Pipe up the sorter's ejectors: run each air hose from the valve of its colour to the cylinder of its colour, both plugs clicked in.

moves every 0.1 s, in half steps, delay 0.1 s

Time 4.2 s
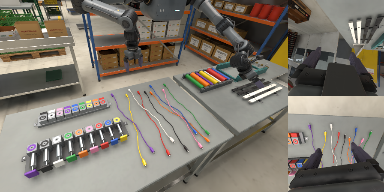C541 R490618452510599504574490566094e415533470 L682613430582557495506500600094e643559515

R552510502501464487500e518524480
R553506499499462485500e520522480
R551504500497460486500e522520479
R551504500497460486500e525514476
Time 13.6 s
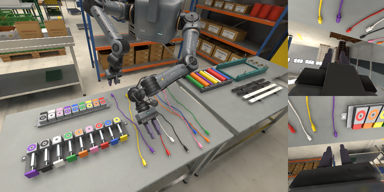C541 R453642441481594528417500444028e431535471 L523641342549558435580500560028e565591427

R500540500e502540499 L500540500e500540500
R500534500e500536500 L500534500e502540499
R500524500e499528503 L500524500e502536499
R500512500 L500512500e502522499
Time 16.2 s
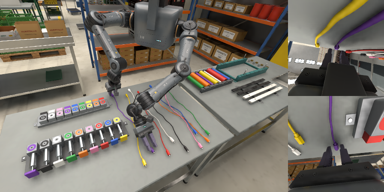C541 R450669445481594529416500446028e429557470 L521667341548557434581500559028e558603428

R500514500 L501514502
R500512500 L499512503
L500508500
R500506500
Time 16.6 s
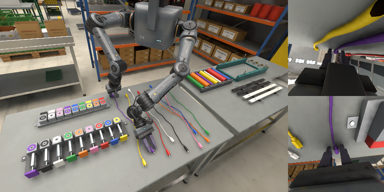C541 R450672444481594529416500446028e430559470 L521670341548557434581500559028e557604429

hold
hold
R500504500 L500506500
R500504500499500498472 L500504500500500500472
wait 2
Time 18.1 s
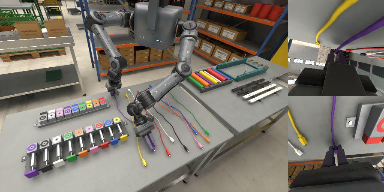C541 R452666442484595526417501445014e428556471 L521663340547559435579504561014e559603428

R565454407469496475500 L498448477495468549500
R569460399465496475500 L501460474494464552500
R567464395462500474500 L500468472494462552500
R565468394462500474500e494502502 L500470472494462553500
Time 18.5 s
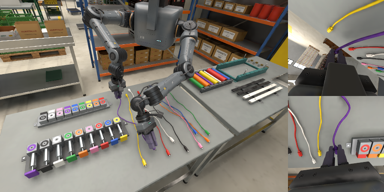C541 R465657424499600506418502443014e427551472 L521653335539571442558530576014e562602427

R564472392460502474500e499510498 L502472471494460553500
R563474391459504475500 L508474469494460552500
R554476394459506477500 L510476470494458552500
R548480396459506477500 L510478470496458553500
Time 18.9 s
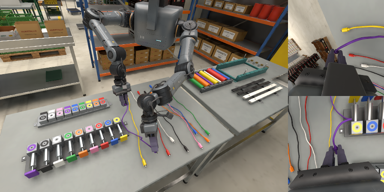C541 R480649397520594472417501444014e426553472 L522646328522583449510550586014e563601426

R541482399459508477500 L514482469498458552500
R534484404460510479500 L516484468498458550500
R523490425468510484500 L514488475498466541500
R513496450477508490500 L509492484498478529500
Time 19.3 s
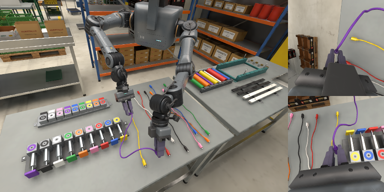C541 R488646378530580448414499448014e427562471 L525642322506587452467547582014e564602426

R503498475487504494500 L505498492499488515500
R500500494 L501500497
hold
hold
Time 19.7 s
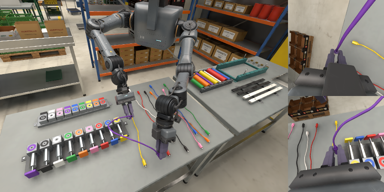C541 R490645371532572439412498452014e427566471 L526641320499588452452542577014e564602427

hold
hold
R501502502
R503502501
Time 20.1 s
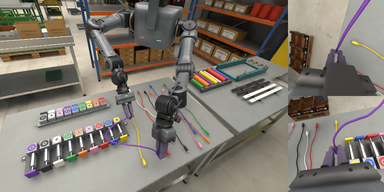C541 R490645371532572439412498452014e427566471 L526641320500588452452542577014e564602427

hold
hold
hold
hold
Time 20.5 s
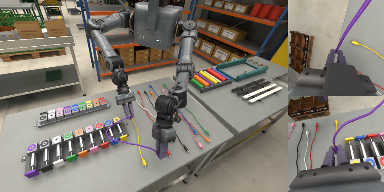C541 R490645371532572439412498452014e428566471 L526641320500588452452542577014e564602427

B500500498
B501502490
B502504478
B503505464
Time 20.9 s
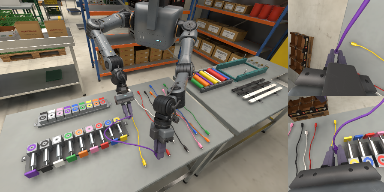C541 R489645371532572439412498453014e427566471 L524642320499588452453542578014e563602426

R497500499 B504507453
B504509443
B505510435
B506510430
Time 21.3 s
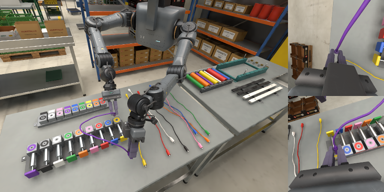C541 R464645376521572434405498468014e421566483 L491641319491588453467542584014e549602419

B506511428
B506511427
B506510429
B506510435
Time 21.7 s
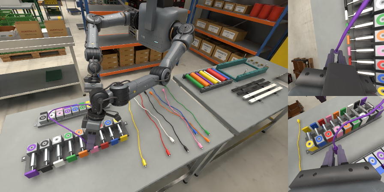C541 R434645389506572431401498490014e416566503 L446641328481588456486542590014e526602411

B505509442
B502508451
B501506462
B500504474
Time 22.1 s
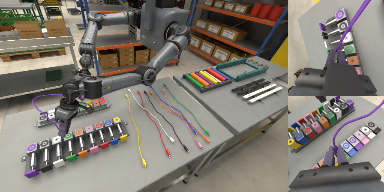C541 R413645403494572431400498507014e415566519 L415641341474588460502542591014e507602409

B500501487
hold
hold
hold
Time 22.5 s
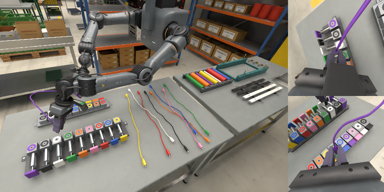C541 R409645407491572431401498511014e415566524 L409642344472588461505542591014e502602410

hold
hold
R494500489494502500500 L500498494505494507500
R486500475486504503500 L500496487509486514500
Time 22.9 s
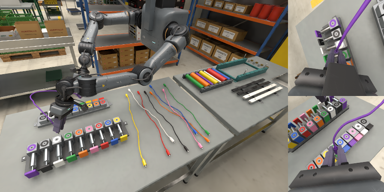C541 R409645406491572431401498511014e415566524 L409641344472588461504542591014e502602410

R476498460476508505500 L500494477517478522500
R468500448467512504500 L501492468522470530500
R459502449463514505500 L502488465525466533500
R458502458464514507500 L504486464527466532500
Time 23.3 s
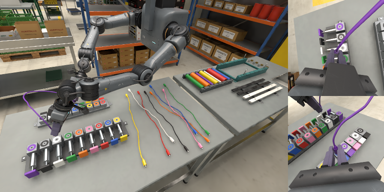C541 R403645397484557419402498518014e417573523 L409640338462587467480527594014e502602410

R460504468468514506500 L503482469525468531500
R464508477472512504500 L505478473521472526500
R476510488480508503500 L504478482515482516500
R490510495490506502500 L500478489507492508500
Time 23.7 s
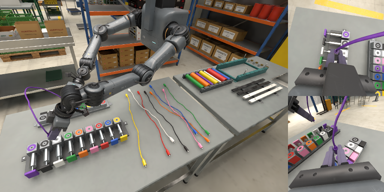C541 R395647390474537411404500528014e421586520 L410636332450582473455503589014e502601409

R494506500 L499486496
hold
hold
hold
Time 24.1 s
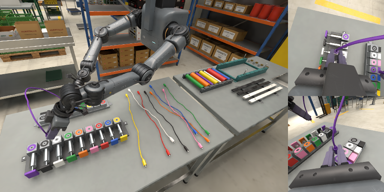C541 R394648390472534410404500530014e422589520 L410633331449582473453500588014e501599409

hold
hold
hold
R499500498
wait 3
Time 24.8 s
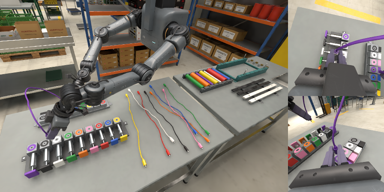C541 R394648390472534410404500530014e422589520 L410633331449582473454500589014e501599409

R500516500
R500530500
R500528500499498503500 L502500499
R500520500
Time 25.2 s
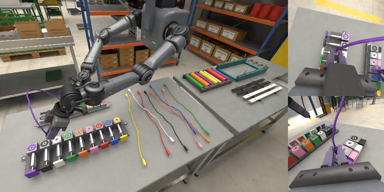C541 R394652390473534410404500529014e424591519 L410633331449582473454500589014e501599409

R498514501500500500500
R498510501
R503514501502500499500
R505518502504500499500
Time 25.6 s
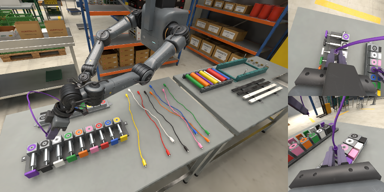C541 R394655390473534410404500529014e426594518 L410633331449582473454500589014e501600409

R503514503
hold
hold
hold
R506520504506500498500
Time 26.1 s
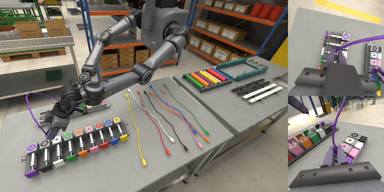C541 R394656390473534410404500529014e426594518 L410633331449582473454500589014e501599409

R507528506
R510536509507500497500
R512544510509500496500
R513550512511500496500
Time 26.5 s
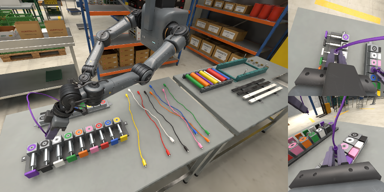C541 R394656390472534410404500529014e426595518 L410633331449582473454500589014e501599409

R514552514513498495500
R516552513513498495500
hold
R516548513
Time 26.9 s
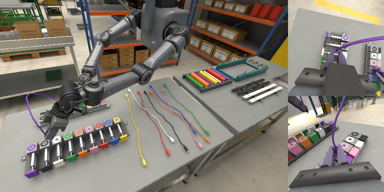C541 R394657390473534410404500529014e427596518 L410633330449582473454500589014e501599409

hold
hold
hold
R507522508506500498500
R501502502500500500500
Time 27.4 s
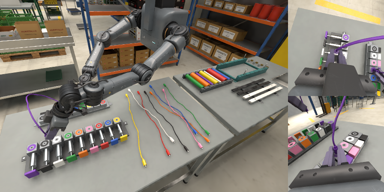C541 R394657390472534410404500529014e427596518 L410633330449582473454500589014e501600409

R497496499500500500500
R497492497498500501500
hold
hold
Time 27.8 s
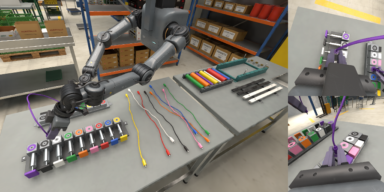C541 R394657390472534410404500529014e428596517 L411633331449582473454500589014e501600409

hold
R499498498500500500500
hold
hold
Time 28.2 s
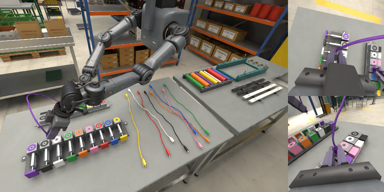C541 R394657390472534410404500529014e428596517 L410633331449582473454500589014e501599409

hold
R497498499498500501510
hold
hold
R497498499500500500500
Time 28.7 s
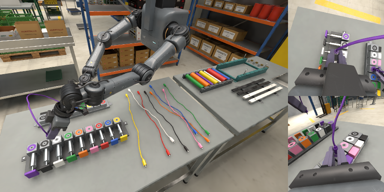C541 R394657390472534410404500529014e428596517 L410633331449582473454500589014e501599409

hold
R503506501
R504502505
R506492515499500503500
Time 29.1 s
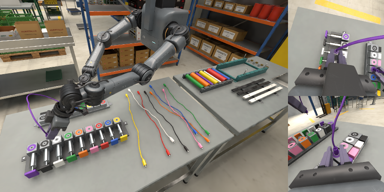C541 R394657390472534410404500529024e428596517 L410633331449582473454500589014e501599409

R504482526
R508474538
R510464537
R506454521
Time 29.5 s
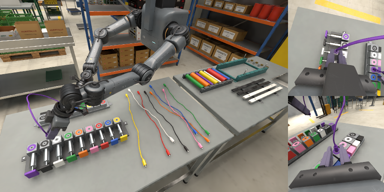C541 R395652397472533410404499530024e421592524 L410633331449582473454500589014e501599409

R502440510
R499420520
R496418540
R491446561502500499500
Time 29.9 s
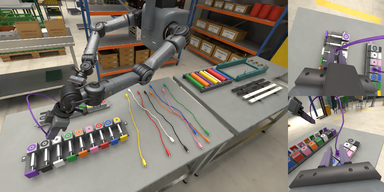C541 R396637401472533410404499530024e413583532 L410633331449582473454500589014e501600409

R492476569
R494492564e479480557
R496498553
R497498537
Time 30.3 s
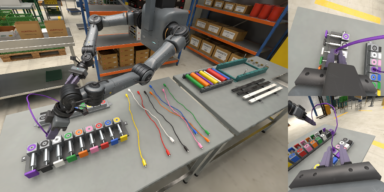C541 R394632414472534410404499530024e407575546 L410634331449582473454500589014e501600409

R498500522
hold
hold
hold
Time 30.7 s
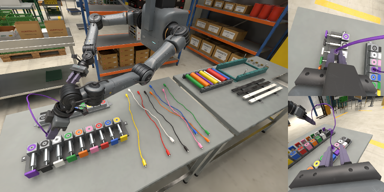C541 R394632420472534410404499529024e405574551 L410633331449582473454500589014e501600409

R500500500
hold
L506500498500498500500 B500500499
L511500494 B500500497
L515500490500498500500 B500500494
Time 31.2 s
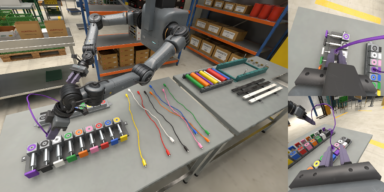C541 R393631420472534410404499530024e405574551 L411633331449582473453500588014e501600409

L519500488500496500500 B500500492
L524500485 B500500491
L529500481500496500500 B500500489
L536500478500494500500 B500500487
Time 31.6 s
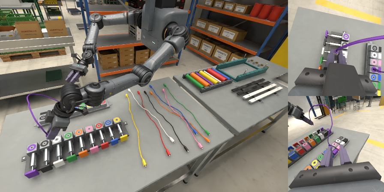C541 R391632424470534411405499532024e406574554 L411633331449582473453500588014e501602409

L540500476500494500500 B500500486
L544500475500494500500 B500500485
L545502472500492500500 B500500483
L548500469500492500500 B500500481
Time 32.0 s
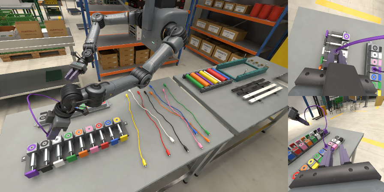C541 R387632430466534412407499536024e408574559 L411633331449582473453500588014e500606409

L554500467500492500500 B500500480
L558500465500492500500 B500500480
L558500465500492500500 B500500479
L559500465500490500500 B500500478
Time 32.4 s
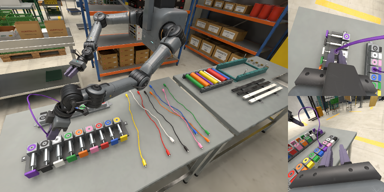C541 R382632438461534414409499541024e410574567 L411633330449582473453500588014e497610410

R498500501498500501500 L563500463500490500500 B500500477
L563500463500490500500 B500500477
L562502461500490500500 B500500477
L562500461500490500500 B500500477
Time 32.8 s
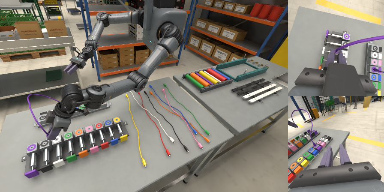C541 R375632450454533418413499548024e414575575 L411633331449582473453500588014e495614411

L564500461500492500500 B500500477
L562500461500492500500 B500501477
L561500464500490500500 B500500477
L559500465499490498500 B500500478
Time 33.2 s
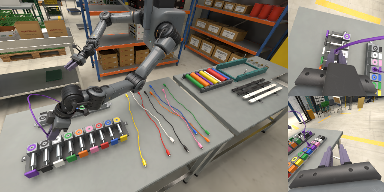C541 R371632460449533421416499554024e418575584 L412634330449582473453500588014e491616412

L558500465499492498500 B500500479
L556500466500492500500 B500500480
L552498468500492500500 B500500481
L547502472500492500500 B500500482
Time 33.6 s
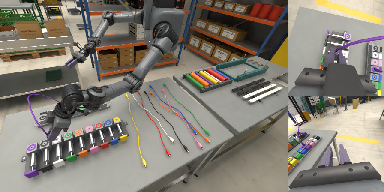C541 R367632472443533425420499560024e422575591 L412633330450582473453500588014e488619413

R500500500 L545500472500492500500 B500500483
L542500476500494500500 B500500484
L536500478500496500500 B500500486
L533500479500496500500 B500500488
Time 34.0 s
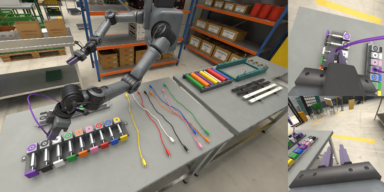C541 R365632481439533428423499564024e426575597 L411633330449582473453500588014e485620414

L528500483500496500500 B500500490
L523500487500496500500 B500500491
L517500489500496500500 B500500493
L512500491 B500500495
